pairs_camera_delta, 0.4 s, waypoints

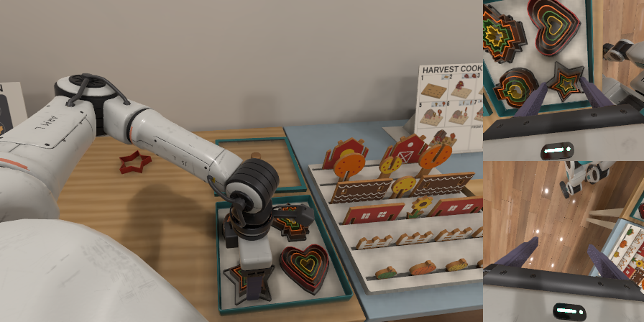R 431 251 18, 0 76 64, -27 -62 74, 128. L 17 232 505, 0 76 65, 11 64 -76, 86. Base. Head 40 40. Camera 527, 0 -77 -64

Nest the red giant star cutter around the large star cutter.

R: position x=+0 y=-1 z=+1 rotation rx=+0.1 ry=-0.8 rz=-0.3 | L: position x=+0 y=-2 z=-1 rotation rx=+0.1 ry=+0.1 rz=-0.1 grip=+18 | head pan=-0.1 tilt=+0.0
